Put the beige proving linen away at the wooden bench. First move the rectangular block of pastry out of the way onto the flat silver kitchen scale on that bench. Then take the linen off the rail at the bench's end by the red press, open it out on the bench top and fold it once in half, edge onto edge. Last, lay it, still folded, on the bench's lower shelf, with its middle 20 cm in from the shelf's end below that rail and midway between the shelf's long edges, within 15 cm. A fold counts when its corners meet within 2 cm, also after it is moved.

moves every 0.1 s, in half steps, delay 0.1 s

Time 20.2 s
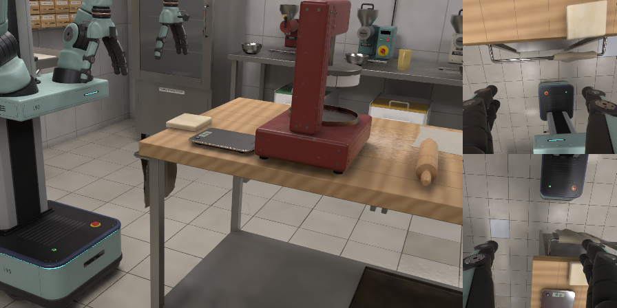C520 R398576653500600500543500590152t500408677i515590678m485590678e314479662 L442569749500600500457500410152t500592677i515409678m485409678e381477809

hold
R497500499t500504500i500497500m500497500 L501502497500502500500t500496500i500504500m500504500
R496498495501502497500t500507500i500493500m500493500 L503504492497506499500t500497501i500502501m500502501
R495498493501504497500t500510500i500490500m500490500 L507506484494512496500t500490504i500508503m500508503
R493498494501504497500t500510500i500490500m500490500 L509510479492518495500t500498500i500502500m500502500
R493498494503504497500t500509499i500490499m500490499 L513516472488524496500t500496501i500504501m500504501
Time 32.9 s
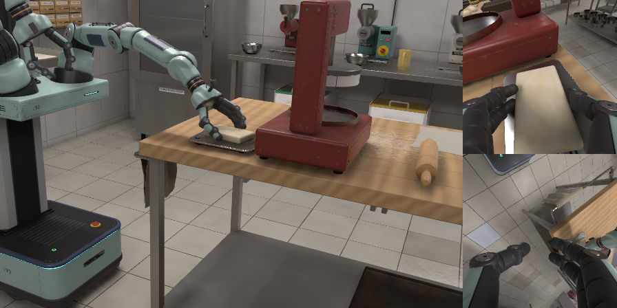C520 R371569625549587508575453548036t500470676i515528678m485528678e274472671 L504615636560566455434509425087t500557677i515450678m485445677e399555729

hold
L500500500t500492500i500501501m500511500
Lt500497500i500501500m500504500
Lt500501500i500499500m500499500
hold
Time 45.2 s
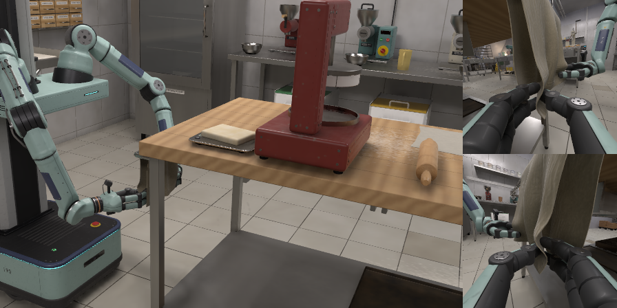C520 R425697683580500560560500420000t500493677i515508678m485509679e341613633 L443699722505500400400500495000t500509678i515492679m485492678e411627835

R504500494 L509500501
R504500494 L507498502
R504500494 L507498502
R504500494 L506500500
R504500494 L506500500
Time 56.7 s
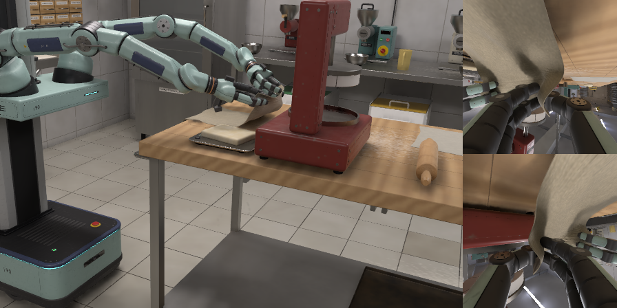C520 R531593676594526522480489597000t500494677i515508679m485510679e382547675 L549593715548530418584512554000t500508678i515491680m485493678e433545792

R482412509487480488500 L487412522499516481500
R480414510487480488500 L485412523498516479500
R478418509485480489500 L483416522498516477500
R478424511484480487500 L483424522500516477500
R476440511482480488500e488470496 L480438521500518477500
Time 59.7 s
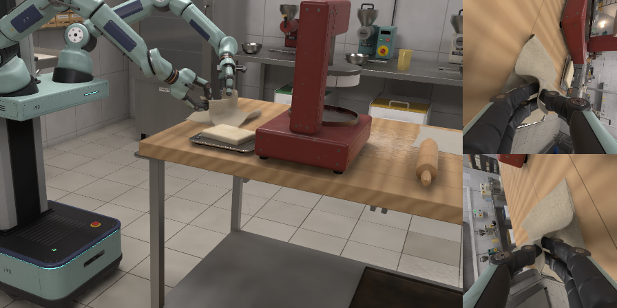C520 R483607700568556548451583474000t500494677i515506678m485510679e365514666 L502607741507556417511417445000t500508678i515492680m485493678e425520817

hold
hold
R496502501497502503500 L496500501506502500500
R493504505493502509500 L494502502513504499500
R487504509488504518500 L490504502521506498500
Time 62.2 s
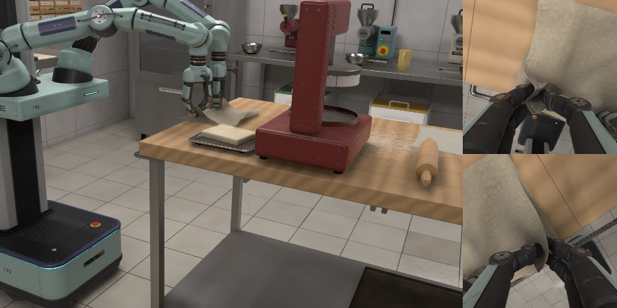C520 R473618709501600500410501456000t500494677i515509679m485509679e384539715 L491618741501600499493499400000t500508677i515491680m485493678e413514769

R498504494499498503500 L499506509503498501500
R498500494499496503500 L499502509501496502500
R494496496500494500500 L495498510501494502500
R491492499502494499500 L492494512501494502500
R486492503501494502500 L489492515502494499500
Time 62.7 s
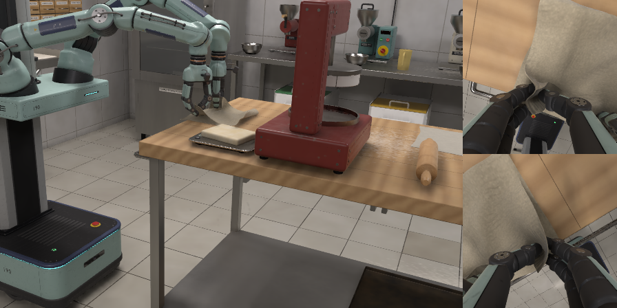C520 R472617710501600500412501453000t500493677i515509679m485509679e383537716 L490617742500600499496499400000t500508677i515492680m485493678e412513769

R484498504 L488498518
R485506506 L487506516
R487510505499498503500 L489510515503498501500
R490514502 L492514512
R495518498 L497516508504500500500
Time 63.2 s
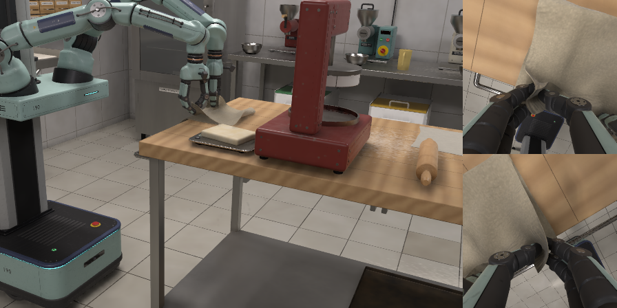C520 R469617712500600499413499451000t500493677i515509679m485509679e382534719 L487617745500600500498500400000t500508677i515492680m485493678e410510770

R496516495499500503500 L498516507
R496514495t500522488m500482491 L500514506t500477488i500520490m500516493
R496514495t500508494i500493495m500494495 L500514506503498501500t500491493i500507494m500504496
Rt500481500i500517499m500517499 L499514509t500518499i500484498m500481500
R495514493501498504500t500469501i500530499m500531500 L499514509t500530500i500466498m500468500
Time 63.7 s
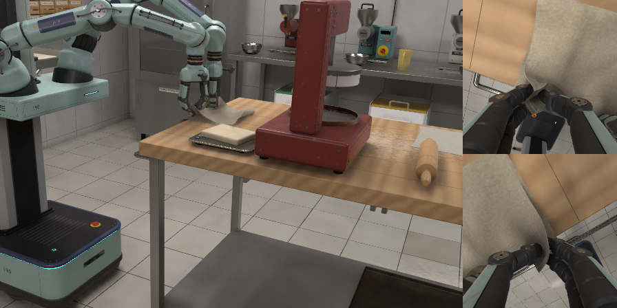C520 R469619712499600498412498452000t500491675i515513679m485511677e382535719 L487619745501600502498502400000t500510675i515489678m485489677e410510769

R496512495500498504500t500461502i500528500m500530501 L500512506503500501500t500539502i500467500m500471501
R497506499t500472500i500522500m500523500 L498508501504500500500t500531500i500476500m500477500
R496508500499500503500t500478499i500511499 L496508501504500500500t500524499i500490500
R496508500500500504500t500485499m500505500 L496508501t500517499m500494500
R496508500 L499508503503500503500i500499500
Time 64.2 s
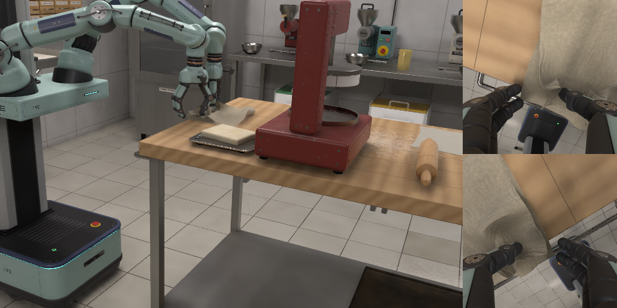C520 R467620710496600497413495452069t500453675i515544678m485544678e383536719 L487620747501600504499504400073t500551675i515456678m485456678e410511768

R496508500500498504500t500492500 L499508503505500502500t500507500
R496506500500498504500 L498508501t500503501
R496506500t500496501 L498508501504500500500t500500501
R494508500500500504500t500498501 L498508505t500499502
R494508500t500500501 L498510505t500497501
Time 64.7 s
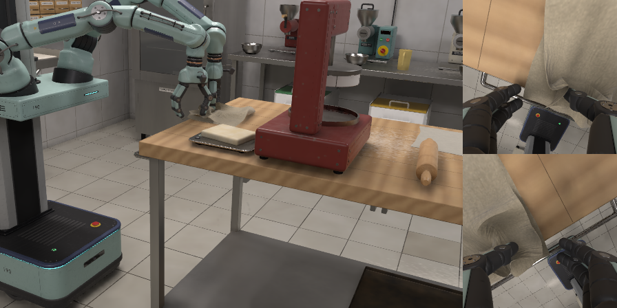C520 R466620710494600496413493452075t500447676i515545678m485544678e383536719 L487620748501600507499507400077t500555676i515455678m485455678e410511767

R493508498t500502501 L498510507505500502500t500495501
R493508498500498504500t500504501 L497510508t500493501
R493508498t500505501 L497510508t500491501
R492510497500500504500t500506501 L497510510t500491501
R492510497500500504500t500506501 L500512511505500502500t500491500
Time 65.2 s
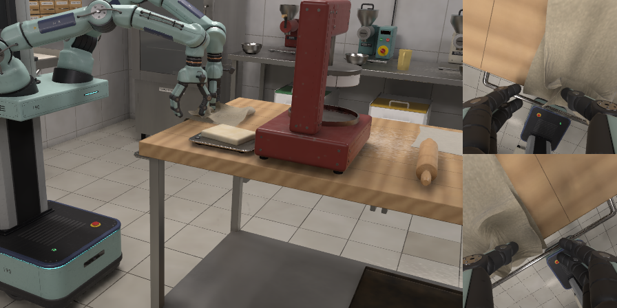C520 R465619709494600496413492451073t500449677i515545678m485544678e382535719 L487619750501600507499507400072t500550677i515455678m485455678e410511768

R492510495498500505500t500507501 L499512509
R492510495 L500512511506500500500t500493500
R488510492t500506500 L499512515504500500500t500494500
R485512489t500506500 L500512517
R486512486t500507500 L503512518
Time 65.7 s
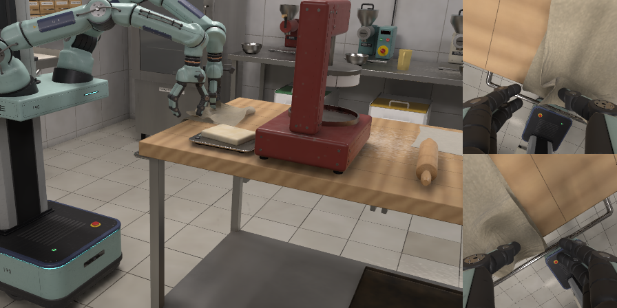C520 R463619708493600495413492451070t500452677i515545678m485544678e381533720 L487619752501600508499508400068t500546677i515455678m485455678e410510768

R485512484501500504500 L504512522
R485512484t500507499 L505512524503500501500t500494499
R486510486 L504510522
R489510489499500503500 L505510518t500493499
R492510490 L502510512
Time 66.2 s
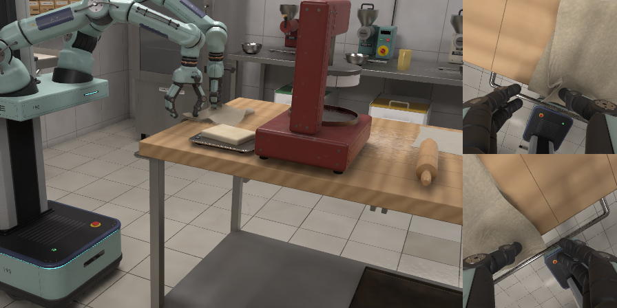C520 R461619705494600496413493451068t500455677i515545678m485544678e380528719 L488619756500600507498507400068t500546676i515455678m485455678e411510771

L501510508
R496510495
hold
Rt500503499
Lt500495500
hold
Rt500503500
R499508498503500497500t500501500
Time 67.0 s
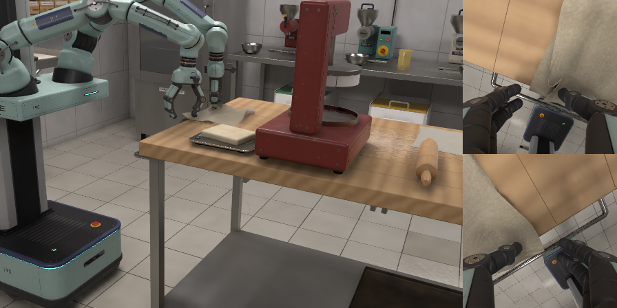C520 R460620705493600496413492451067t500455676i515545678m485544678e380528719 L488619756501600508498508400068t500545676i515455678m485455678e411510771

R499510498508500488500t500504500i500497500m500497499
R499512498512500480500t500501501i500499501m500498500 Lt500496500
R500510500513500478500t500503501i500496500m500496500
R503508501510500481500t500504500i500495500m500495500
R503508503508500488500t500505500i500495500m500495500
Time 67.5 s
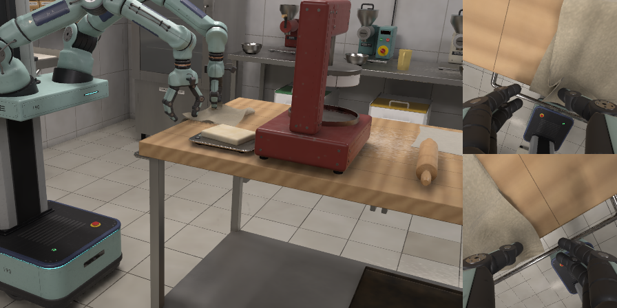C520 R461621705508600504413509451062t500457677i515542678m485541678e375517717 L488619756501600508498508400067t500545676i515455678m485455678e411510771

R506506504505500492500t500505500i500495500m500495500
R505504502504500494500t500504500i500495500m500496500
R505502502t500505499i500495499m500496499 Lt500497501
R505502502t500501500i500499500m500499500
R506502504t500504500i500497500m500496500
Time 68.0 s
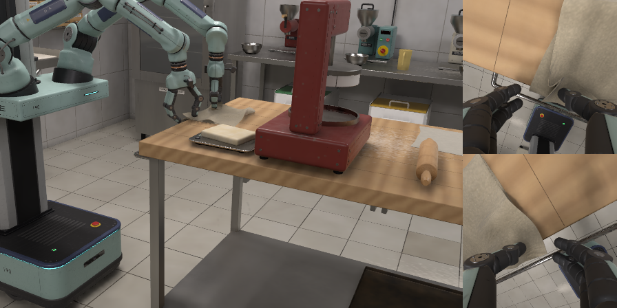C520 R462622705514599508414516452049t500464676i515535678m485535678e374515716 L488619756501600508498508400067t500545677i515455678m485455678e411510771

R506500504i500496500m500496500 Lt500497500
R506500504t500504500i500495500m500495500
R506500504t500504500i500495500m500496500
R506500504499500503500t500504500i500495500m500496500 Lt500498500
R506500504498500505500t500504500i500495500m500496500
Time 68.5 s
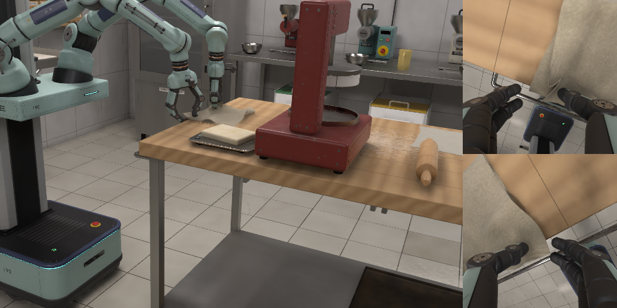C520 R463622706513599508414515452038t500469676i515530678m485530678e375517716 L488619756501600508498508400067t500545677i515455678m485455678e411510771

R508498503495500508500t500504500i500495500m500496500
R508498503494500511500t500504500i500495500m500496500
R510500503492500514500t500504500i500495500m500496500
R510498503491500514500t500504500i500500499m500496500 Lt500499500
R510498503491500514500t500504500i500500499m500496500 L500508504
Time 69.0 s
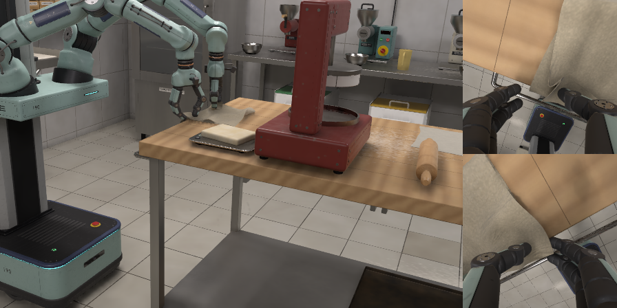C520 R465621707504600503413505451029t500474676i515526679m485524678e379526718 L488619756501600508498508400068t500545677i515455678m485455678e411510771

R510500503492500514500t500504500m500496500 L500502504
R507502502494500513500t500504500m500496500 L499494503501498502500
R505502502495500508500t500504500m500496500 L500484500496498501500t500498499
R505504502m500496500 L502476499489500500500
R505504502t500503500m500496500 L503472501483500500500t500501500
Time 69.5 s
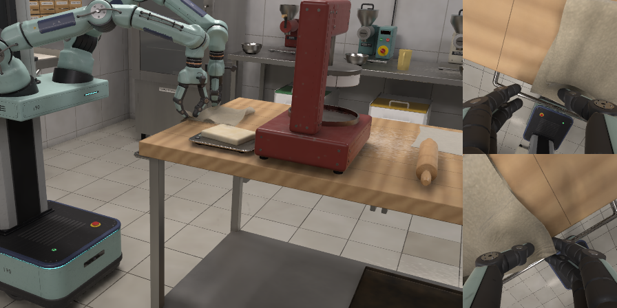C520 R467620708495600497413494452019t500480676i515526678m485518678e383537718 L489617757500600506499506400067t500544676i515455678m485455678e411508773

Rt500503501m500496500 L501474504477500500500
R503504501t500503501m500496500 L499480503475500501500
Rt500503501m500496500 L500488504478500500500
R502504499t500504500m500496500 L500496500481500501500
Rt500504500m500496500 L500500500487500501500
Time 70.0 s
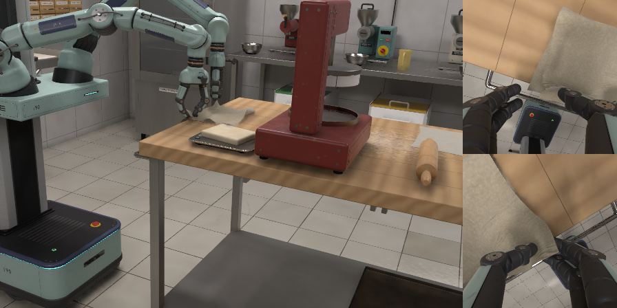C520 R467620709495600497413494452011t500485676i515526678m485512678e384538717 L489612757500599487499487401068t500546677i515455678m485455678e411503785

R499504498t500504500m500495500
Rt500504500m500495500 L499500498498500501500
Rt500504500m500495500
Rt500504500m500495500
Rt500504498i500496499m500495498
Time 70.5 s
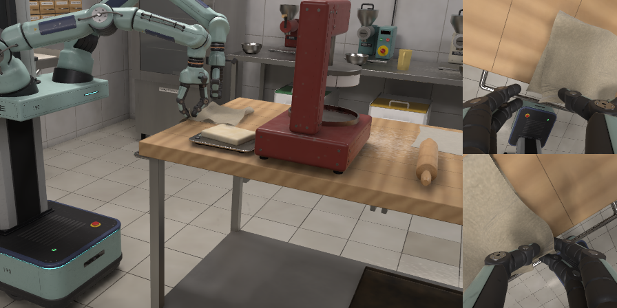C520 R468620709495600497413494452004t500490677i515526678m485508679e384538717 L489612757500598482499482402068t500546677i515455678m485455678e412503787

Rt500512494i500489497m500489494
Rt500520489i500484495m500483491
Rt500521489i500486495m500482491
Rt500519490i500491497
hold
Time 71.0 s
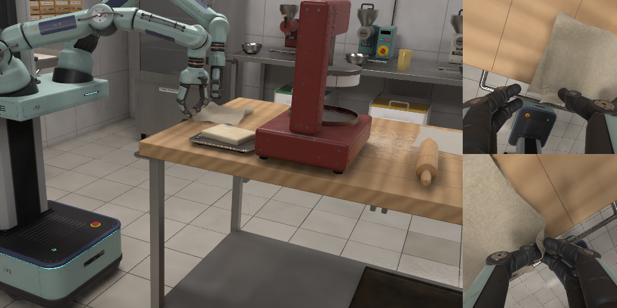C520 R468620709494600497413494452000t500493675i515515675m485508678e384538717 L489612757500598483499483402068t500546677i515455678m485455678e412503787

hold
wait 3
L499500503495500498500t500496500i500504500m500504500
L495500504490502495500t500493500i500507500m500507500
L492500507480502493500t500490500i500510500m500510500
L490500508473504491500t500489500i500511500m500511500
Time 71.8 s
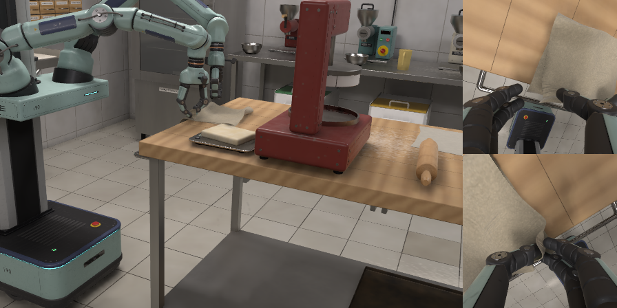C520 R468620709494600497413494452000t500492675i515515675m485508678e384538717 L488612757502597475497475403056t500539677i515461678m485461678e411501792

L489500511465504488500t500499500i500501500m500501500
L485500512458504486500t500493499i500505499m500506499
L485498512456504485500t500498500i500502500m500502500
L486500514457504484500t500495500i500505500m500505500e497504587
L487502511460504485500t500497500i500502500m500502500e500510566
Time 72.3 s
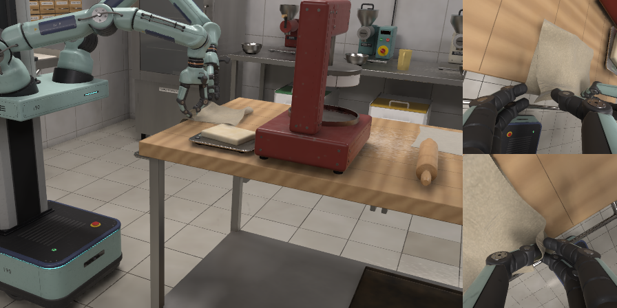C520 R468620709494600497413493452000t500493675i515515675m485508678e384538717 L485612760512582443489444418041t500532677i515468678m485469678e410499816

L487502509460504485500t500499500m500501500e506518560
L489504511459504484500m500501500e513528566
L488508509459502484500t500494499i500505499m500505499
L490514506460500481500t500499500i500501500m500501500
L491520504461500477500t500501500i500501500m500501500
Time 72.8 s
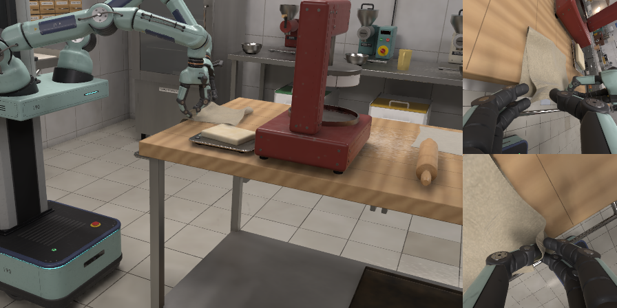C520 R467620709494600497413494452000t500493675i515515675m485508678e384538717 L482613761521555419477422442033t500527676i515472678m485472678e412507833

L492526501460498475500
L494528500460496475500
L494526500465496475500
L494524500470496477500
L496518500476498482500
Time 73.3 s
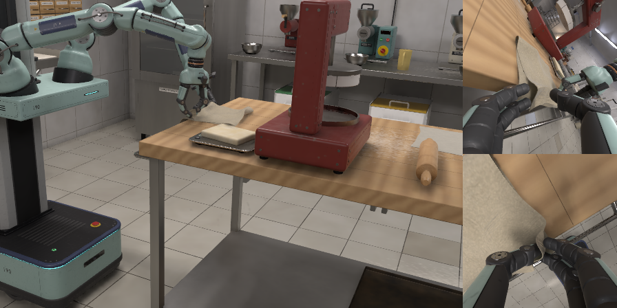C520 R468620709494600497413494452000t500493675i515515675m485508678e384538717 L480618761532520407460415467036t500530676i515471678m485472678e419528849

L497512499482498488500
L497506499491498493500
hold
hold
hold
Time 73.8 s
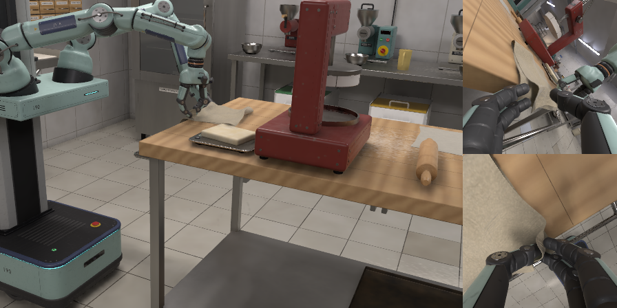C520 R468620709494600497413494452000t500493675i515515675m485508678e384538717 L480620761534511407455415474036t500530676i515471678m485472678e420536853

L498502494
L496502489501502497500
L490504480502502495500
L488504475502500493500
L486502469
L484502465501500497500
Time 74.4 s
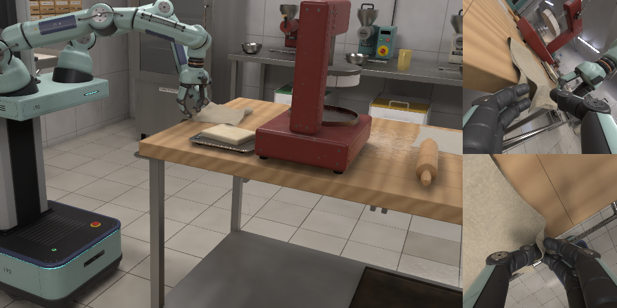C520 R467620709494600497413494452000t500493675i515515675m485508678e384538717 L478620756534510406451417473036t500530676i515471678m485472678e421537852

L484500463
L485498467
L489498476
L492500486t500499500i500501500m500502500
Lt500495500i500504500m500505500
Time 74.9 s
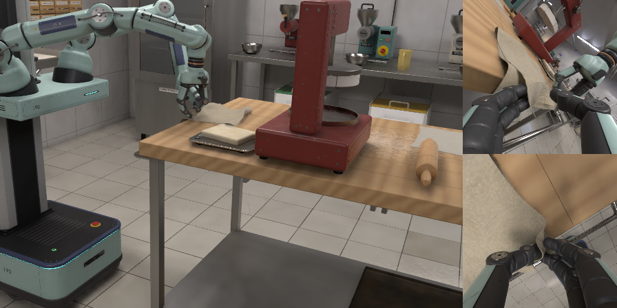C520 R467620709494600497413494452000t500493675i515515675m485508678e384538717 L475620749534511406451417473036t500530676i515471678m485472678e422537850

L499502498
L502504499t500496500i500504500m500505500
L503506501t500496500i500504500m500505500
L504506500t500496500i500504500m500505500
L505506502t500496500i500504500m500505500
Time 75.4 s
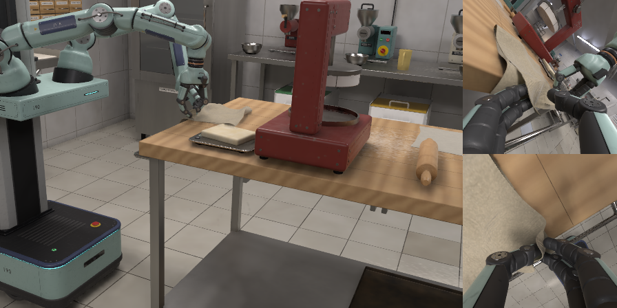C520 R468620709494600497413494452000t500493675i515515675m485508678e384538717 L475621748534511406451417473023t500524676i515477678m485479678e422538849

Lt500496500i500504500m500505500
L503506501t500496500i500504500m500505500
L505506502t500496500i500504500m500505500
L505506502t500496500i500504500m500505500
L503504503t500496500i500504500m500505500
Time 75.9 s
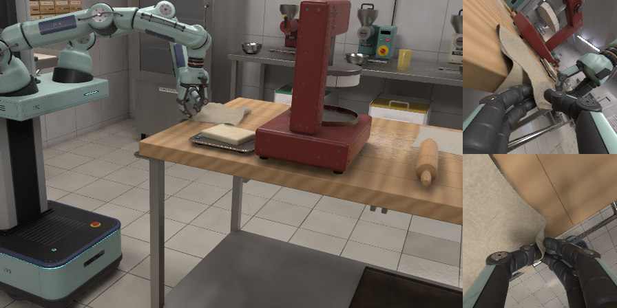C520 R468620709494600497413494452000t500493675i515515675m485508678e384538717 L476623749534511406451417473010t500517676i515483678m485486678e423540849

L503504501t500496500i500504500m500505500
L503504501t500496500i500504500m500505500
Lt500496501i500504501m500505500
Lt500496501i500504501m500505500
Lt500495500i500504500m500505500
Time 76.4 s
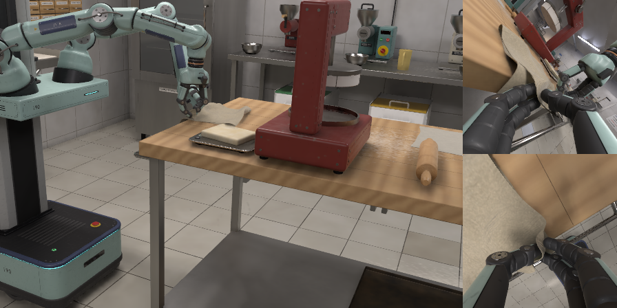C520 R468620709494600497413494452000t500493675i515515675m485508678e384538717 L476624749534511406451417473000t500512677i515489678m485493678e423540849

R500496500502500499500 L500494500501500502500t500493499i500506499
R500490500503500497500 L501488502503502507500t500493499i500506500
R500480500505500492500 L501478504506502515500t500498499
R499472503506500487500m500481491 L503468503509502522500t500492497i500505498m500508497
R501468502509502484500t500518491 L508464503511500528500t500483492i500511494m500514494
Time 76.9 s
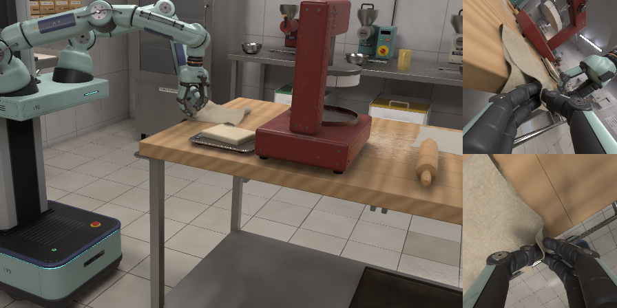C520 R468618709498600499413498452000t500493675i515514674m485508679e381530718 L477621750532516407457414471000t500511679i515492680m485493680e421532847

R503470503510502481500 L514464503512500532500t500476488i500516492m500519491
R504472500512504480500 L523466504514498535500t500474487i500518491m500520490
R503472503513504478500m500480491 L530468501516496537500t500475487m500520490
R505474502513502478500 L532468500516496537500
R505476502511502479500i500495499 L530470501516496535500
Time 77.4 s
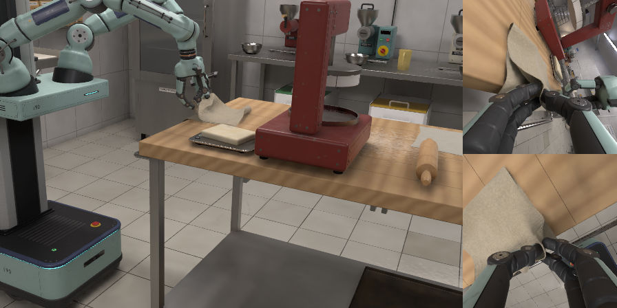C520 R469610710517598509413519455000t500495675i515513674m485509679e373514716 L482612751525536410485410460000t500509678i515492679m485494680e417514835

R505482502509502484500t500517491 L524478501513496527500
R501488504506502489500 L516484502509498518500
R500494500i500495498m500479491 L509492501505498509500
hold
Rt500518491 L500500500
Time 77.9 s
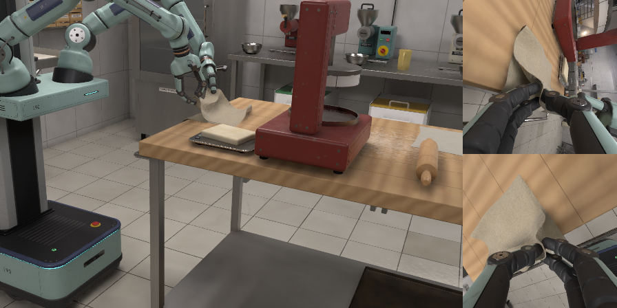C520 R470607710527595515415531457000t500495675i515512675m485508679e370508714 L487608751520547414502412452000t500509678i515492679m485494679e416510829

hold
R500500500
Ri500494498m500478490
R502498499502502499500t500518490 L501498497499500503500
R505492496505504496500 L505492496498498507500
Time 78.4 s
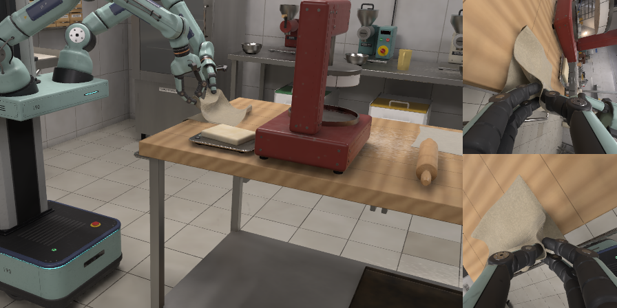C520 R470607710527595515415531458000t500495675i515512675m485509680e370508713 L487608751519547414502412452000t500509678i515492679m485494679e416510829

R510484492510508492500 L512482493498494511500
R516474487515512488500 L522470489496490519500
R524464484520516484500 L530460484495488526500
R530454482524520480500 L537452479493486531500
R533452479528524478500 L541448478492484535500
